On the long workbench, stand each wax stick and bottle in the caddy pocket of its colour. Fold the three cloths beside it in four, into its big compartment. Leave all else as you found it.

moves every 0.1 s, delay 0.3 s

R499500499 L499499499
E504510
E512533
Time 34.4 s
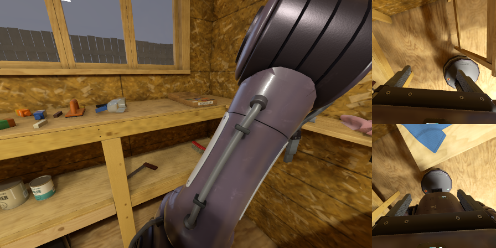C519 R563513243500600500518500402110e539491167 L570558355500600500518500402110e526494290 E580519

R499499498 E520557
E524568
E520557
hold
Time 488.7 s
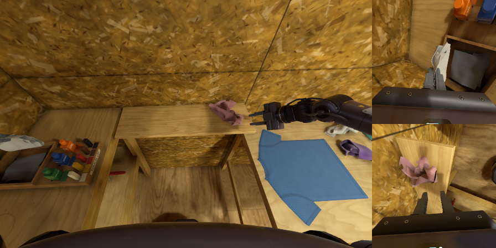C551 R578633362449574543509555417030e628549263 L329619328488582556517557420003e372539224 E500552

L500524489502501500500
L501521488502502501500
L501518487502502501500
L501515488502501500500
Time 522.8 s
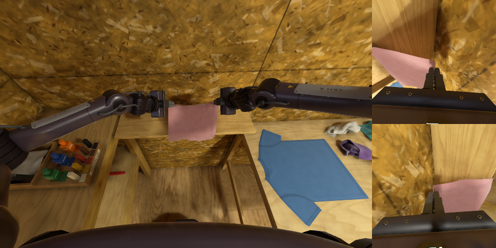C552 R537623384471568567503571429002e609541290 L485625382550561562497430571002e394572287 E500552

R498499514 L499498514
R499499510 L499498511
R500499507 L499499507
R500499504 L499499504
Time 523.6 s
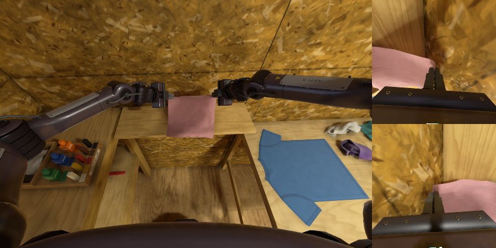C552 R536623396471568567503571430002e601542296 L483625395550560562497430571002e401572293 E500552

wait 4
R500499498 L500500498
R499500496 L499501497
R499502494500501500500 L499502495500501500500
R499503491500502500500 L499503494501502500500
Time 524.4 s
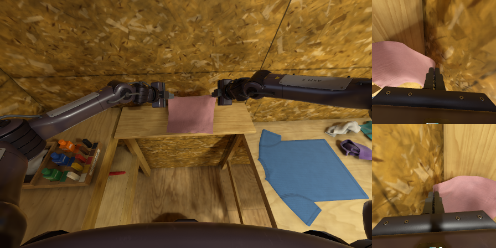C552 R536623396471568567503571430002e601542296 L483625396550560562497430571002e401572294 E500552

R498505488500502500500 L499505492501502500500
R498506486500503500500 L498506491500503500500
R497507483500503500500 L497507489500503500500
R497508481501503500500 L496508486500503500500
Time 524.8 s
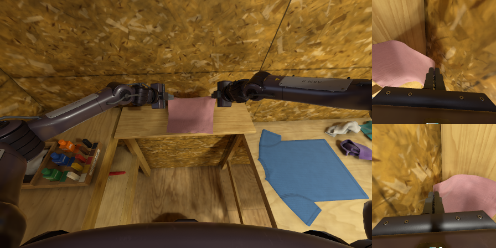C552 R536625394472568568502571429002e601542296 L483626394551560562498429571002e400572293 E500552

R497509480 L497509484500503500500
R497508479500502500500 L497508483500502500500
R498506481 L498506484500502500500
R498505484500501500500 L498505486
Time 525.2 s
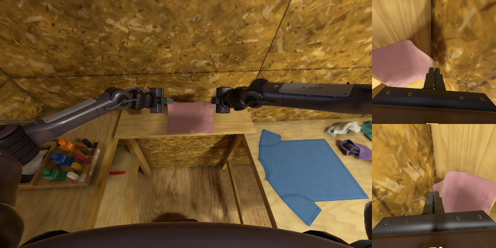C552 R535628388475568569499571430002e603543295 L482630390553560559501429571002e398573290 E500552

R499504487500501500500 L499504488
R499503490500501500500 L499503491
R499501493 L499501494500501500500
R499501495 L500500496
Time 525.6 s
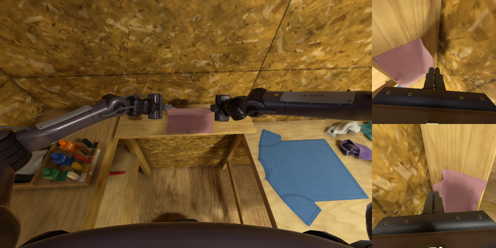C552 R534631380477568569498571430002e605545294 L481633384555560558503430571002e394574287 E500552

R500500497
L500500498
hold
hold
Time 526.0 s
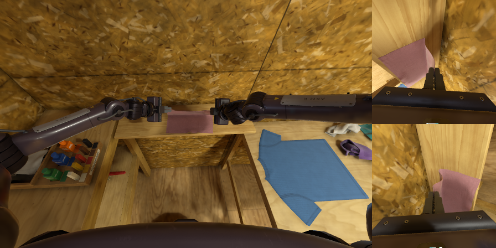C552 R533633377477568569497571429002e606545293 L481634381556560557503430571002e393574286 E500552

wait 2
R500500498 L500500498
R500501497 L500501497
R500503495 L500502495501500500500
R500505494501500500500 L500504493
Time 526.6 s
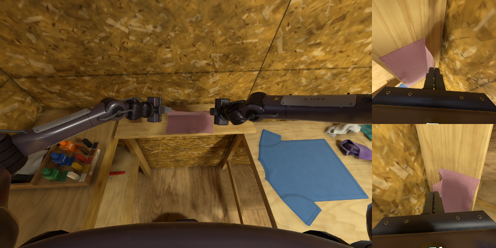C552 R533633377477568569497571429002e606545293 L481635381556560557503430571002e393574285 E500552

R500508492 L499506492501499500500
R499510490501500500500 L499508490
R499512490 L499511488501500500500
R499514489502499500500 L499513487502500500500
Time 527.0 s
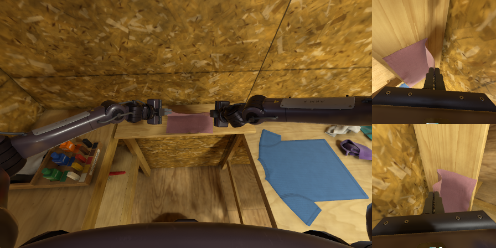C552 R533635375477568570497571430002e606546293 L481636379556560558503429571002e392575284 E500552

R499517487 L499514487
R500518487502499500500 L499515486502499500500e500504497
R499518488 L499515487e500500500
R499516490 L500515488e501499502
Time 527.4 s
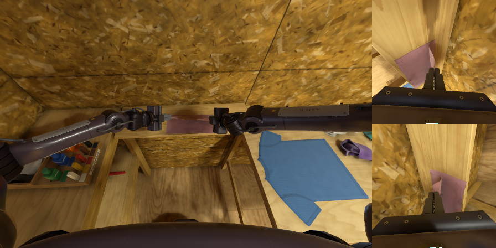C552 R533641371477567571498572431002e606549293 L480642374555559559503428569002e391577282 E500552

R500514491501500501500 L500513490501500500500e502499503
R500512493502500500500 L500511492502499500500e503500503
R500510494 L500509493e503501503
R500507495501499500500 L500507494e502501502
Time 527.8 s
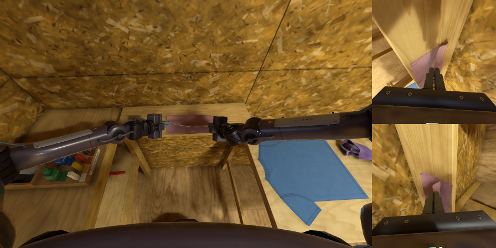C552 R532649366476566572498573432002e606553293 L480649369555558561502427568002e390577281 E500552

R500505496 L500504495e502501502
R500502498 L501502497e502499503
Le502499503
L500499499
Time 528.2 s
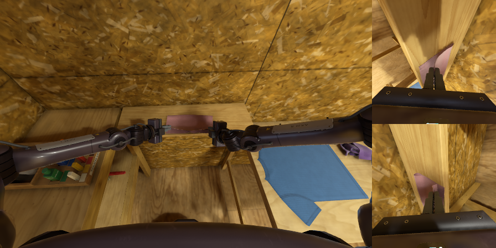C552 R532653364476564572499574433002e605556294 L480653367554557562501426567002e390577281 E500552

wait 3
R500500498500500500511 L500499499500500500511
hold
hold
R501499499
hold
hold
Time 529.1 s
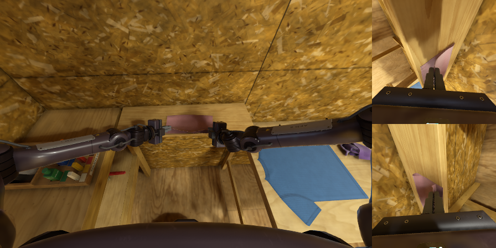C552 R532654364475564572499574433002e605557294 L480653366554557562501426567002e390577281 E500552

R500498498 L499498498
R501496496 L498497496
R502494493 L496495494
R503493491 L495493492
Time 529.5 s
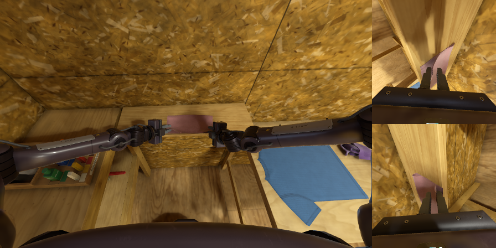C552 R532654364475565572499574433013e605556294 L480653366554557562501426567013e390577281 E500552

R503492489e509501492 L493492491
R504490489e512502489 L493491490
R504491489 L493492490
R503492490 L494492491
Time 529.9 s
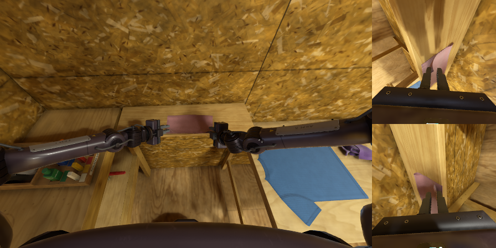C552 R533651361475564572499575433013e607555292 L478651364554557562501426567013e388575279 E500552

R502493492 L495494493
R502494494 L496495495
R502497496 L497497496
R501499498
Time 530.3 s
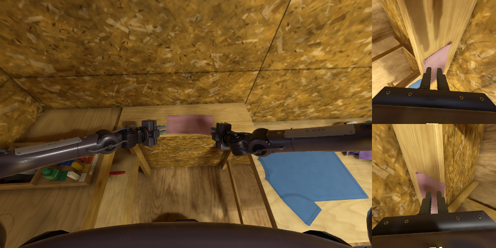C551 R535647357475564572499574433013e611555288 L475648361554557562501426567013e384573276 E500552

hold
hold
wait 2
L501499499
hold
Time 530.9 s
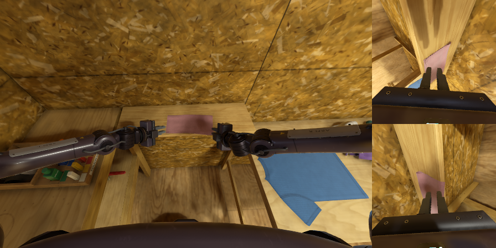C551 R535646356475564572499574433013e613554287 L474647360554557562501426567013e383572274 E500552

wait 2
R501499498500502503540
R502499497500504507540
R503499495499508514540
R504500493498511520536e511514485
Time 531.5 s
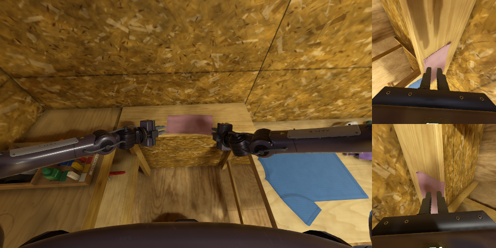C551 R535646356475564572499574433013e613554287 L474647360554557562501426567013e383572274 E500552

R505501492497513525500e513519480
R506500493497515528500
R505501493496515530500e509517482
R504502494495513530500e507519482
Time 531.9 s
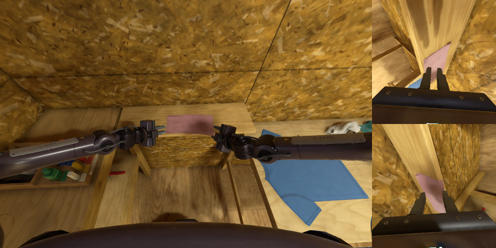C552 R536647354471561574476571433047e616558282 L474647360554557562501426567013e383572274 E500552

R505503495495512530500e505515486
R505502495494512530500
R504503495493510530500
R504504496492509531500
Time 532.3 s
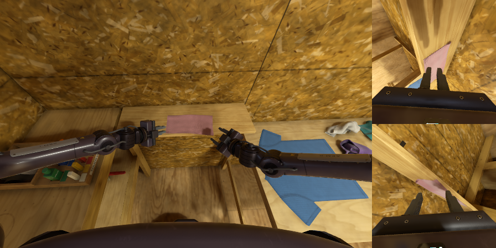C551 R538648352463551578435545439054e621566273 L474647360554557562501426567013e383572275 E500552

R503504497491509531500
R503504498491508531500
R503506498490507531500
R503506498489506531500
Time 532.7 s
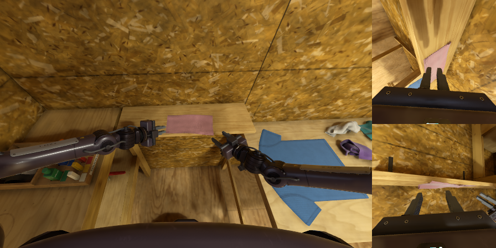C551 R540649350454540579414502449054e622571269 L474647360554557562501426567013e383572275 E500552

R502506499488504531500e494511502
R502507499488503530500
R502507500487503530500
R502508500486502530500
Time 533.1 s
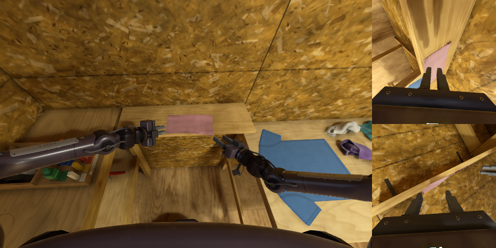C551 R542652350447529580420454463054e621576267 L474647360554557562501426567013e383572275 E500552

R502508501485501530500
R502508502485501530500
R501507502486500527500
R501507501488499522500
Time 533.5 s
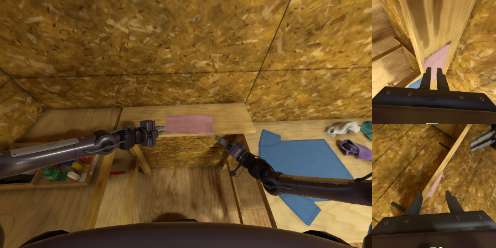C551 R543656350439517577450416479054e618583267 L474647360554557562501426567013e383572275 E500552

R501504501492499515500
R500502500495499509500
R500500500497500505500
R500500499
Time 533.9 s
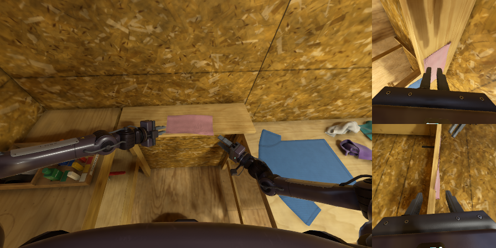C551 R543659352434507574488401499054e613591266 L474647360554557562501426567013e383572275 E500552

hold
hold
R498500501
R497500503e495501507
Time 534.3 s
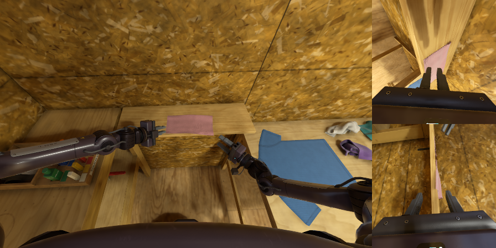C551 R543660352433505574497400504054e612593265 L474647360554557562501426567013e383572275 E500552

R494500506
R492501510
R489502513
R486503516
R485504517
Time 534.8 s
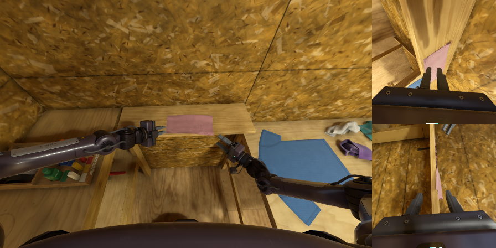C551 R542661354433505574497400504054e610593267 L474647360554557562501426567013e383572275 E500552

R487505516
R489504513
R492503510
R495502506
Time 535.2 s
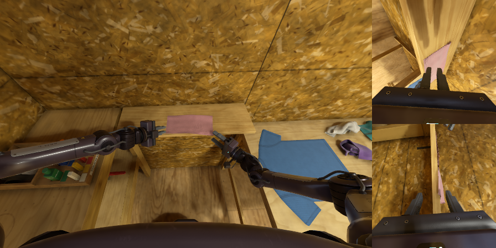C551 R536662361433505574497400504054e605597271 L474647360554557562501426567013e383572275 E500552

R497501503
R499502501
R500502499
R500501499
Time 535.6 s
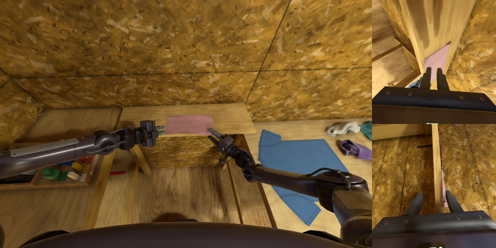C551 R532664366433505574497400504054e600600273 L474647360554557562501426567013e384572274 E500552

hold
R500501496
R501501494
R501501492
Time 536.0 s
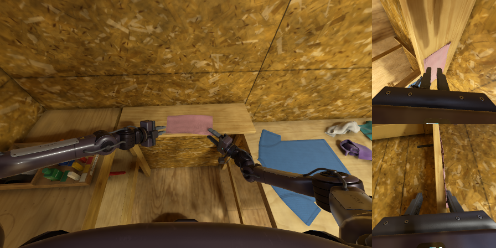C551 R532665367433505574497400504055e599601274 L474647360554557562501426567013e383572275 E500552

R501501490
R501501489
R501501490
R501501492
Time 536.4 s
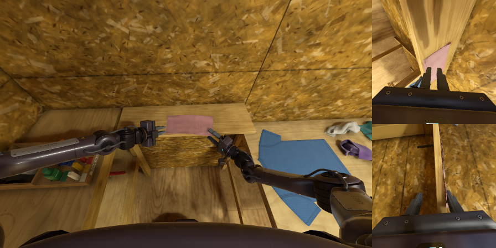C551 R532665365433504574497400503055e600600273 L474647360554557562501426567013e384572275 E500552

R501501493
hold
hold
hold
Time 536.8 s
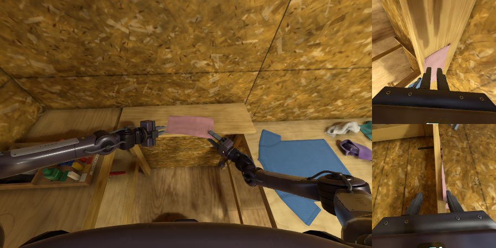C551 R532665362433504574497400504055e601600272 L474647360554557562501426567013e383572275 E500552

R500495496501500501500
R500490495503500502500
R501487495
R502489495
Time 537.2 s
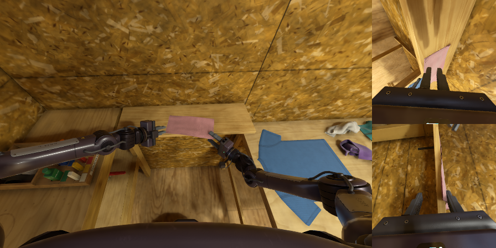C551 R533665361433504574497400503054e602600271 L474647360554557562501426567013e384572275 E500552

R501493496
hold
hold
R500499499500500500472
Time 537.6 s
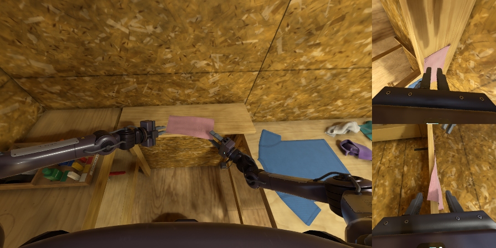C551 R533660359433501574499400501054e604598270 L474647360554557562501426567013e383572275 E500552

hold
hold
hold
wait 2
R500498499
